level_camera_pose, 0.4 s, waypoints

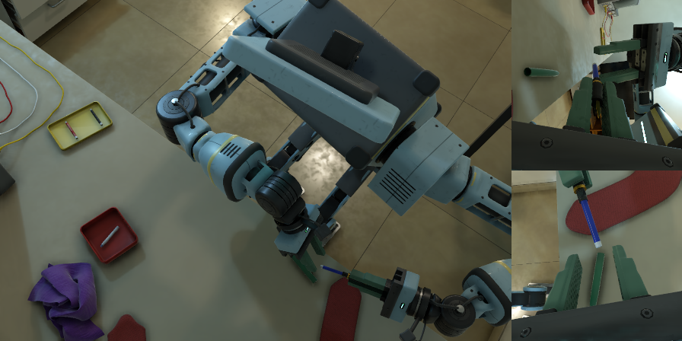R 215 1022 298, 48 79 -39, -51 -11 -85, 34. L 299 1016 253, -90 17 39, 2 -90 43, 12. Base. Camera 1142, 7 89 44, 100 -8 0
R554756324548579461449489415034 L575754313410517539502410543012 B500500500

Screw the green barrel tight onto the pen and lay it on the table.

R551766328537585462430498429034 L575754313410517539502410543000
